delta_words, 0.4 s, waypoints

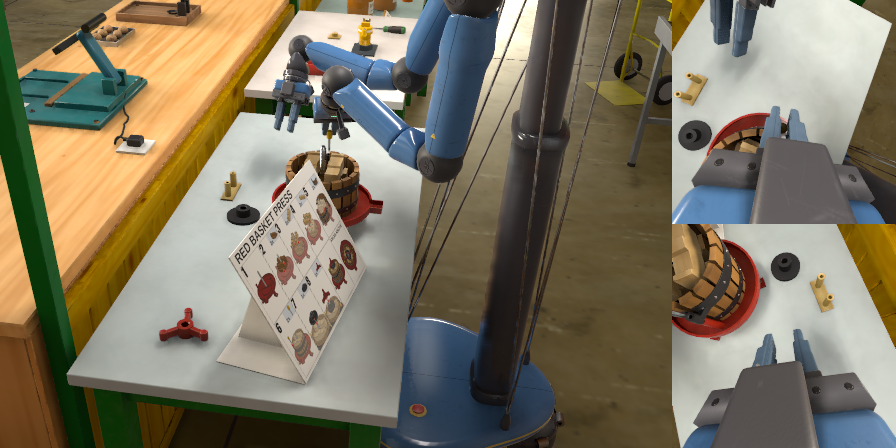R -118 836 1852, -19 80 -57, -95 0 32, 28. L 6 789 1741, -8 80 60, 99 0 12, 13. Base. Camera 1761, 2 53 85, 100 -3 0

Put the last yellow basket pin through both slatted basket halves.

R up 1 L down 8 tipaway 0 close 13 B500500500
